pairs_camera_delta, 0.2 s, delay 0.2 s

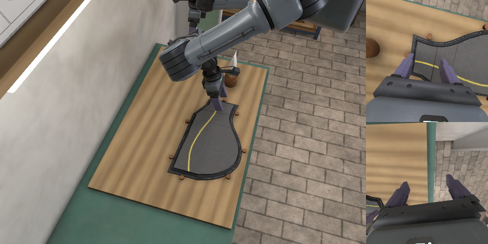R 44 -401 1581, -7 64 77, 13 -76 64, 94. L 149 -81 1416, 30 69 66, -29 73 -62, 66. Base. Camera 1111, 3 -63 -78

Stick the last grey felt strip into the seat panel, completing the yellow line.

R: position x=-1 y=+0 z=+0 | L: position x=-53 y=-8 z=-75 rotation rx=+1.0 ry=+0.4 rz=-0.3 grip=+28 | base forward=+0 left=+0 turn_left=+0.0
